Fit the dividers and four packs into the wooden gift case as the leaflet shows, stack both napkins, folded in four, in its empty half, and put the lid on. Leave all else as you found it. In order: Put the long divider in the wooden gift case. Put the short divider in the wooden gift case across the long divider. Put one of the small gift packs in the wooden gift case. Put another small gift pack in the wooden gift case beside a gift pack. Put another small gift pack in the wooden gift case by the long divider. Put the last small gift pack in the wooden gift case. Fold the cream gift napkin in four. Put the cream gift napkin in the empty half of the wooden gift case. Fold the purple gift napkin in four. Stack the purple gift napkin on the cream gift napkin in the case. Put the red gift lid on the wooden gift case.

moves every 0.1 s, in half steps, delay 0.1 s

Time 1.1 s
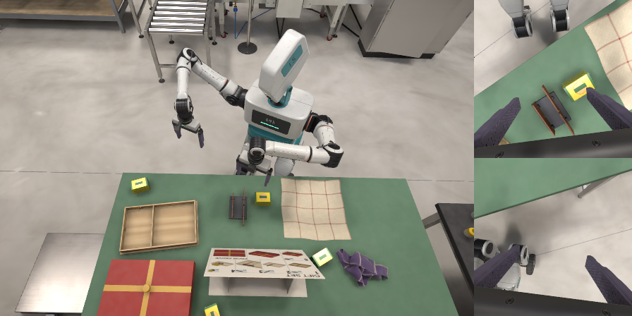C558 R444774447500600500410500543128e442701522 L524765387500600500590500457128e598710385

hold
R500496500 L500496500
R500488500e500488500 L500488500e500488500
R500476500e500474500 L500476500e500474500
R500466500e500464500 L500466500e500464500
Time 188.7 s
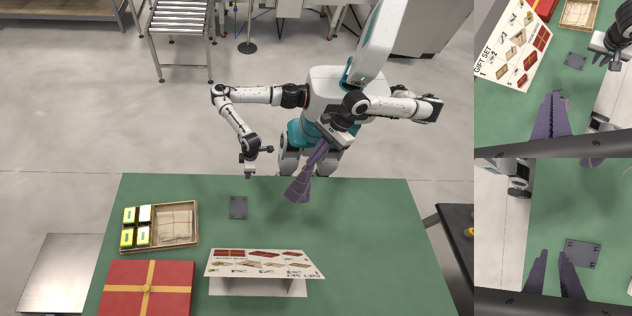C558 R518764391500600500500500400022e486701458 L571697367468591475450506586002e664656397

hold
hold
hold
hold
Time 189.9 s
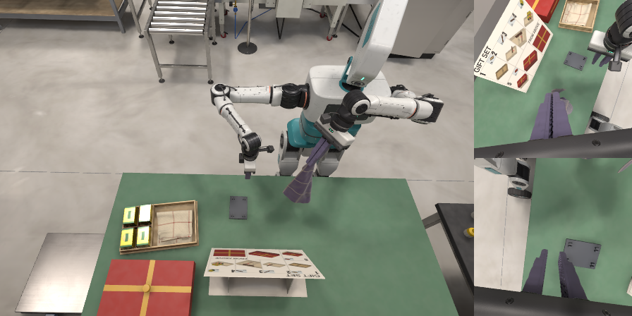C558 R518764391500600500500500400022e486701458 L571697367468591475450506586002e664656397

hold
hold
hold
hold
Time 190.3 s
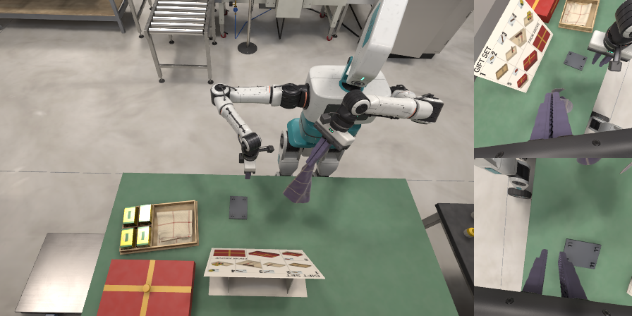C558 R518764391500600500500500400022e486701458 L571697367468591475450506586002e664656397

hold
hold
hold
hold
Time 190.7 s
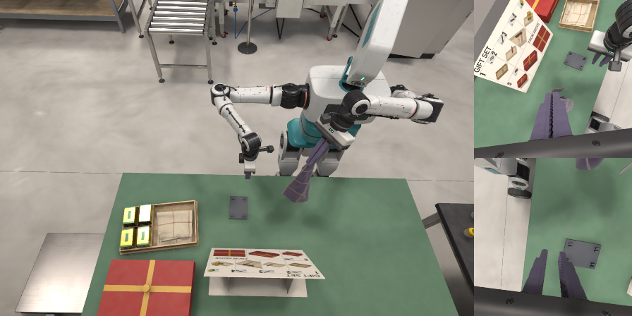C558 R518764391500600500500500400022e486701458 L571697367468591475450506586002e664656397

hold
hold
hold
hold
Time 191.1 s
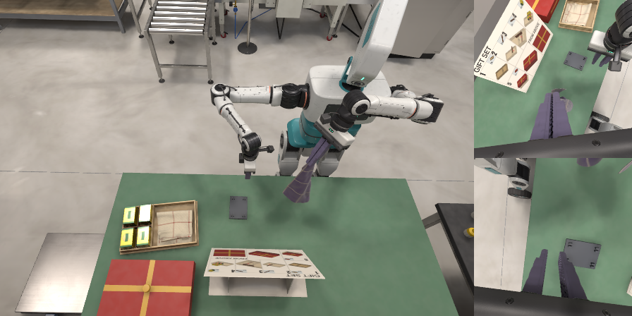C558 R518764391500600500500500400022e486701458 L571697367468591475450506586002e664656397

hold
hold
hold
hold
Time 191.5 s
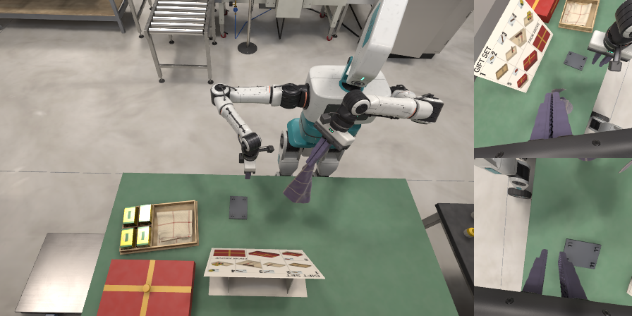C558 R518764391500600500500500400022e486701458 L571697367468591475450506586002e664656397

hold
hold
hold
hold
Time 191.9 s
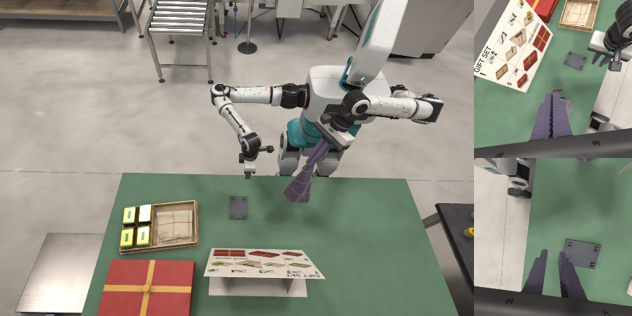C558 R518764391500600500500500400022e486701458 L571697367468591475450506586002e664656397

hold
hold
hold
hold
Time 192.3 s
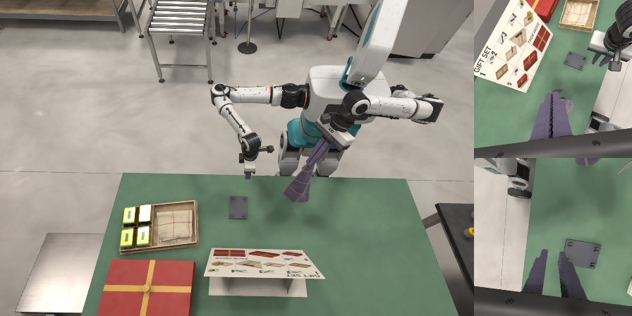C558 R518764391500600500500500400022e486701458 L571697367468591475450506586002e664656397

hold
hold
hold
hold
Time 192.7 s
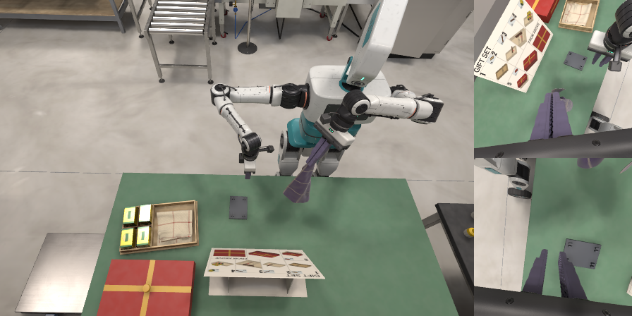C558 R518764391500600500500500400022e486701458 L571697367468591475450506586002e664656397

hold
hold
hold
hold
hold
